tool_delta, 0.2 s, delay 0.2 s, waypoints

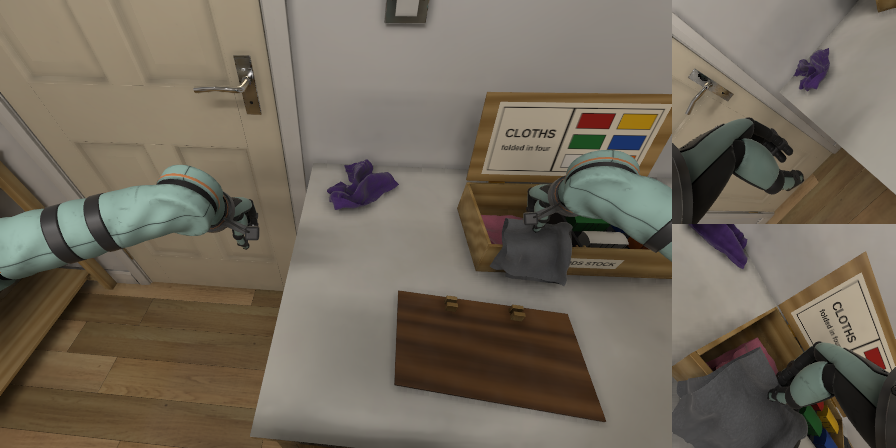R 382 450 420, 22 97 -2, 6 1 100, 0, tips 13 30 105, 19 40 105, 7 41 105. L -171 442 385, -1 100 -1, -11 -1 -99, 23, tips 13 -22 105, 18 -57 106, 4 -57 106. Base. Head 5 38. Camera 565, -1 73 68, 100 1 0

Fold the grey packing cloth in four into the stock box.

R505532519500503500500t503531485i496483491m498492496 L500500500499500500501t500500500i500500500m500500500 B500500500 E501498
